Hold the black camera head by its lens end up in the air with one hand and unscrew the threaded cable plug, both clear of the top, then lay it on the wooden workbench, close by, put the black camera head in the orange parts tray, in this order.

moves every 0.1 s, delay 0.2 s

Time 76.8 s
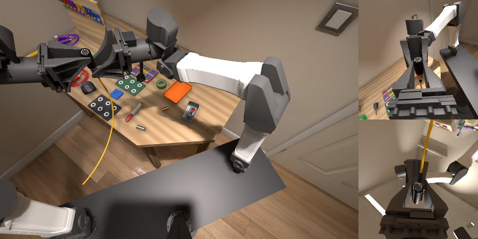C561 R438569326411484457541515410033 L446557326592524532531511405022

R500502500
R500501501500499499500
R499501500500501500500
R499501500499506500495
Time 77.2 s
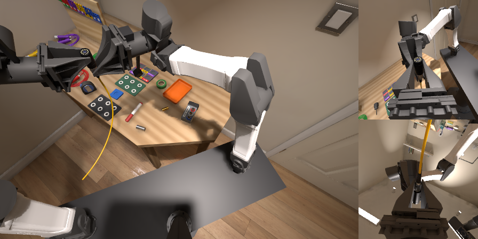C561 R438569326418488444554517417017 L446557326591524533531511405022

R500501503497513501500
R500501504495524501500
R500501505493533502500
R501501506490543503500
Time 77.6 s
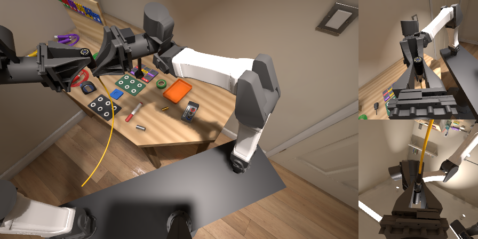C561 R438569326413486453545516412017 L446557326591524533531511405022

R502501506489550504500
R504502506488555504500
R506503506488557504500
R507504504488556505500
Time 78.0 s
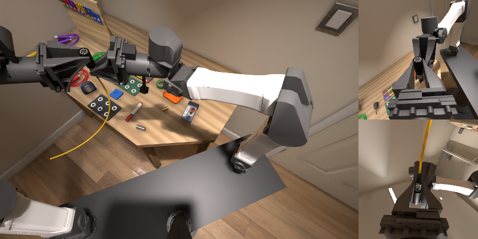C561 R439570328402480509489506401017 L446557326591524533531511406022

R507504500489553505500
R506506498490548504500
R505506497491541503500
R503507497493531502500
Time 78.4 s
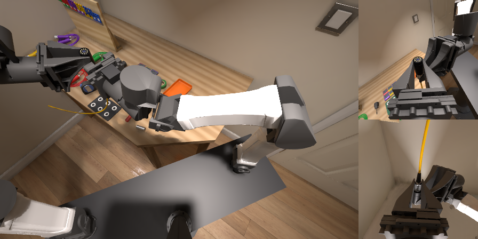C561 R441570330435481574426491433017 L446557326591524533531511406022

R502507498495522501500
R500507499497512499500
hold
hold
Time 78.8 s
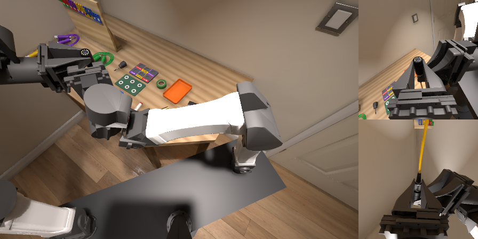C561 R443571329468486594408482466017 L446558326591525533531510405022

hold
hold
hold
hold
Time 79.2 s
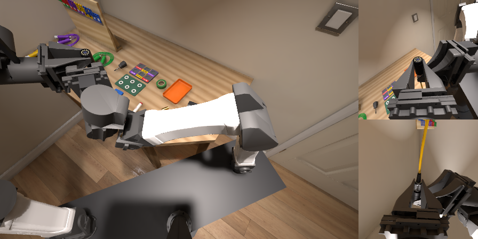C561 R442572329469487594407483468017 L446558326591525533531510406022

hold
hold
R501503501500501499516
hold
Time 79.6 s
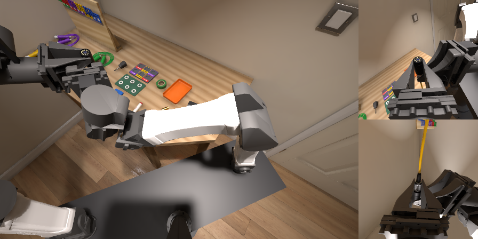C561 R442572329469487594407483468017 L446558326591525533531510406022

R500503500
hold
hold
R501500501501497500500
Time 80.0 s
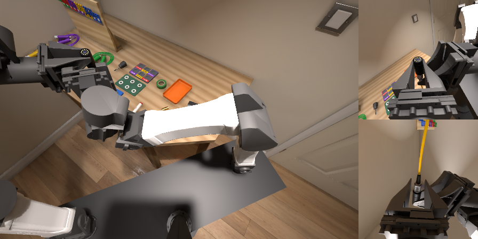C561 R442573329470487594407484468033 L446557326591524532531510405022

R500499501502491499500
R498498500504481499500
R497498501505471498500
R495499500507462497500
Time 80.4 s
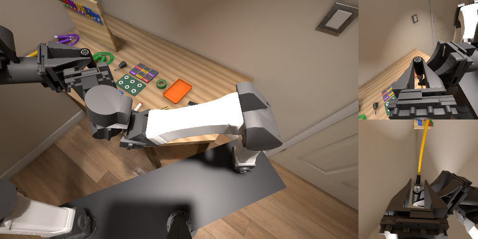C561 R442572329463486592409485461033 L446557326591524532531510405022

R494500499508454496500
R493500497509448495500
R494501496510444495500
R496501494510444494500
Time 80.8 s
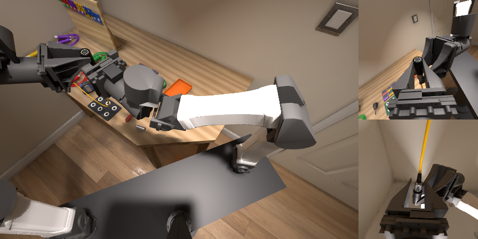C561 R440570330422479559440494420033 L446557326592524532531510405022

R498502493510446494500
R499502494509450494500
R500503496507455494500
R501503497506465495500
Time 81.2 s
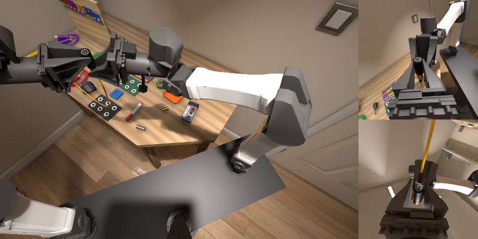C561 R438569328403480490508510401033 L446557326592524532531510405022

R501503498505475496480
R501503499503484498500
hold
hold
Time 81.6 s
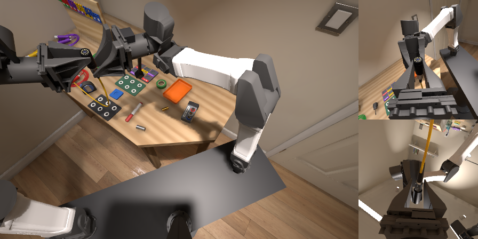C561 R439569326416487448550516415019 L446557326592524532531510405022

hold
R499502501499504500495
R499502501498510500500
R499501503496519501500
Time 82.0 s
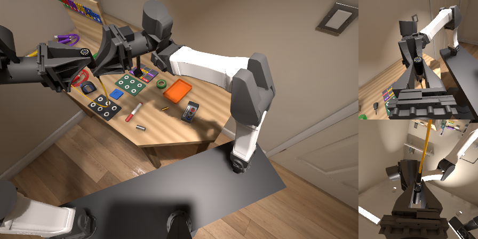C561 R439569326417487445553516417017 L446557326591524533531511405022

R500501504494529502500
R501501506492539502500
R502501506490547503500
R503502506489553504500
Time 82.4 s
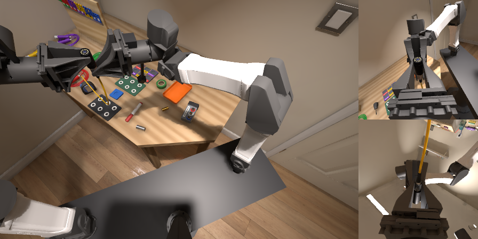C561 R439569327406483470528513405017 L446557326591524533531511406022

R505502506489556505500
R506503505488557504500
R507504503489554504500
R506505499490549504500
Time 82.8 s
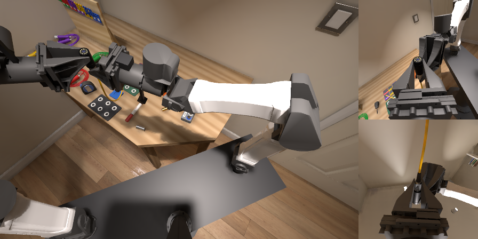C561 R440570329411479540460499409017 L446557326591524533531511406022

R506506498491543504500
R504507497493535502500
R503507498494527501500
R501507498496516499500
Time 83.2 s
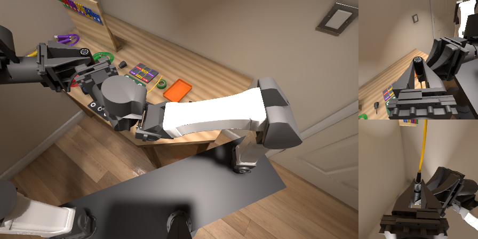C561 R442571329453484586414486450017 L446557326591524533531511406022

R500507499498508498500
hold
hold
hold
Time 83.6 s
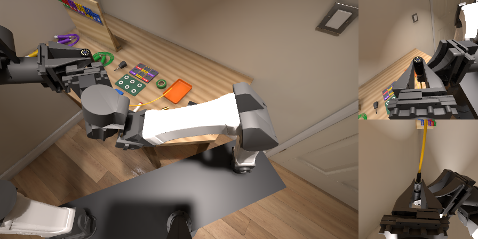C561 R443572329470487594407482468017 L446558326591525533531510406022

hold
hold
hold
hold
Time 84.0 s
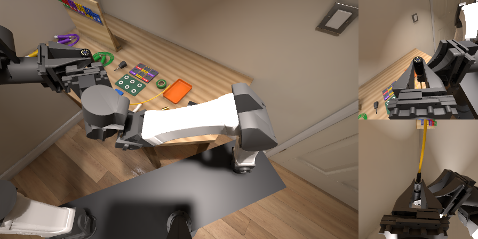C561 R442572329470487594407483468017 L446558326591525533531511406022

hold
hold
R501503501500501498516
hold
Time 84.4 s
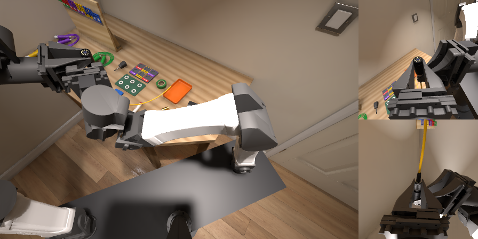C561 R442572329470487594407483468017 L446558326591525533531511406022

hold
hold
hold
R500503501501496499500
